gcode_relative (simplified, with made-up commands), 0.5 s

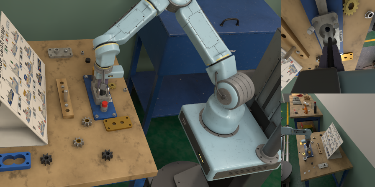R 510 -195 78, 0 0 -100, -100 0 0, 11. Camera 821 788 1071, -32 -65 -69, -94 28 17

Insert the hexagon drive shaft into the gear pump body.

G91 G1 X0.1 Y0.2 Z-0.6 A0.0 B0.0 C0.0 S25.8
